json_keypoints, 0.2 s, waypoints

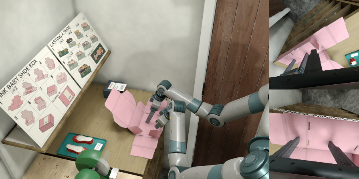R 760 -256 898, 32 9 -94, -27 96 0, 110. L 629 -116 992, 48 -11 -87, 19 98 -2, 0. Base. Camera 103 865 2159, 44 -64 -63, -84 -54 -4
{"right": {"points": [721.4, -267.4, 1010.9, 777.7, -318.9, 897.8, 742.4, -194.0, 897.8]}, "left": {"points": [571.1, -102.2, 1096.1, 631.0, -105.8, 991.7, 627.1, -125.4, 992.1]}, "base": [0.0, 0.0, 0.000]}

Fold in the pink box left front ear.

{"right": {"points": [720.8, -266.3, 994.1, 776.0, -317.7, 880.4, 740.1, -192.8, 880.8]}, "left": {"points": [596.8, -109.5, 1102.1, 652.9, -99.7, 996.0, 653.2, -119.7, 996.2]}, "base": [0.0, 0.1, 0.000]}
